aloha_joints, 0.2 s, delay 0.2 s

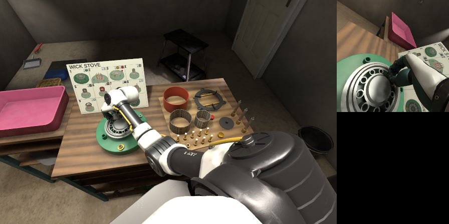R joints 32 -4 68 23 -66 -43, 608 -119 116, 9 4 -100, 75 65 9, 0, tips 14 40 124, 24 55 125, 6 51 125, -10 43 56, -22 42 51. Torso joints 459. Base. Head -39 52. Camera 51 -50 775, 48 -39 -79, -62 -78 0
[0.558, -0.068, 1.182, 0.404, -1.154, -0.757, 0.00, 0.014, 0.040, 0.124, 0.024, 0.055, 0.125, 0.006, 0.051, 0.125, -0.010, 0.043, 0.056, -0.022, 0.042, 0.051, 0.459, 0.000, 0.000, 0.000, -0.674, 0.901]

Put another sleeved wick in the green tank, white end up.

[0.561, -0.067, 1.169, 0.407, -1.147, -0.761, 0.00, 0.017, 0.048, 0.121, 0.022, 0.047, 0.122, 0.006, 0.049, 0.124, -0.010, 0.043, 0.056, -0.022, 0.042, 0.051, 0.459, 0.000, 0.000, 0.000, -0.673, 0.901]
